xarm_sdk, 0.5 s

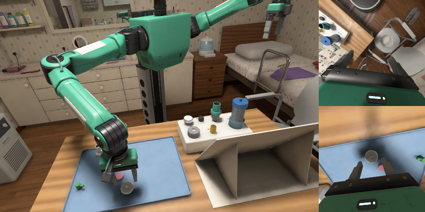R 552 -601 66, -1 0 -100, -50 -87 0, 59. L 597 212 414, 0 0 -100, 0 100 0, 110. Base. Camera 927 -697 579, -69 49 -53, 62 78 -8
right.set_servo_cartesian([551.9, -601.3, 66.2, 179.8, 0.2, -30.1])
right.set_gripper_position(458)
left.set_servo_cartesian([596.7, 211.5, 414.3, 179.9, -0.1, -180.0])
left.set_gripper_position(850)
base.move(0.0, 0.0, 0.0)

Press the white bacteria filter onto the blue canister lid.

right.set_servo_cartesian([557.0, -603.7, 30.8, 179.8, 0.2, -30.1])
left.set_servo_cartesian([597.0, 211.6, 414.1, 180.0, 0.0, -180.0])
